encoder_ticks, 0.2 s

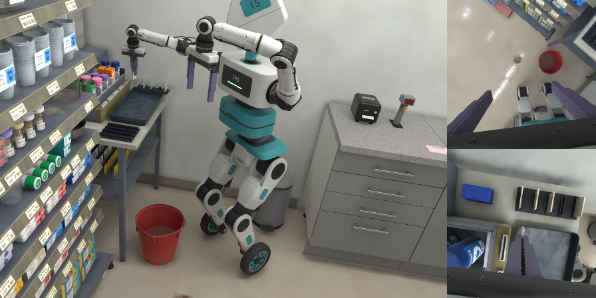R joints -39 88 53 52 -107 101 -87, 249 -782 138, -11 -9 -99, -71 71 1, 3. L joints 143 20 -114 80 -42 98 -128, 428 106 381, 0 0 -100, 0 -100 0, 128. Torso joints 326. Base. Camera 1307 1252 952, -59 -64 -49, -78 62 12
1601,3052,2647,2636,825,3193,1059,3,3671,2279,756,2954,1566,3166,596,128,326,0,0,2048

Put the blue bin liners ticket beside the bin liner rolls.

1516,3165,2562,2528,995,3110,1053,0,3671,2279,756,2954,1567,3166,596,128,326,0,0,2048
